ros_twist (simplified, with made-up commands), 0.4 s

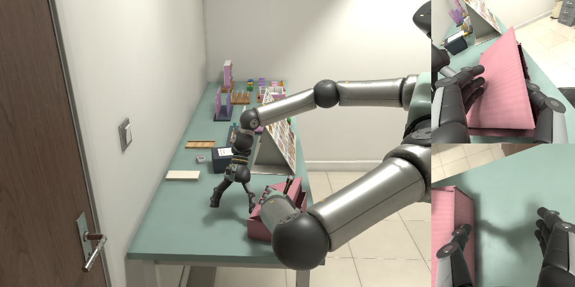R 645 33 59, -6 53 -85, 99 11 0, 118, tips 0 -68 145, 23 67 146, 0 68 147, -23 68 147. L 470 24 109, 22 -85 -47, -94 -6 -35, 65, tips 0 42 145, 23 -41 146, 0 -41 146, -23 -43 146. Base. Camera 106 1093 814, 45 -80 -40, -88 -47 -5

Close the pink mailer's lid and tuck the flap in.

right_twist: {linear: {x: 0.000, y: 0.000, z: 0.000}, angular: {x: 0.00, y: 0.00, z: 0.00}}
right_gripper: {position: 0.124}
right_thumb: {thumb_x: 0.000, thumb_y: -0.003, thumb_z: -0.001}
right_index: {index_x: 0.000, index_y: 0.000, index_z: 0.000}
right_middle: {middle_x: 0.000, middle_y: 0.000, middle_z: 0.000}
right_ring: {ring_x: 0.000, ring_y: 0.000, ring_z: 0.000}
left_twist: {linear: {x: -0.039, y: -0.007, z: -0.004}, angular: {x: -0.07, y: 0.22, z: 0.11}}
left_gripper: {position: 0.060}
left_thumb: {thumb_x: 0.000, thumb_y: 0.000, thumb_z: 0.000}
left_index: {index_x: 0.000, index_y: 0.000, index_z: 0.000}
left_middle: {middle_x: 0.000, middle_y: 0.000, middle_z: 0.000}
left_ring: {ring_x: 0.000, ring_y: 0.002, ring_z: 0.001}
cmd_vel: {linear: {x: 0.000, y: 0.000}, angular: {z: 0.000}}
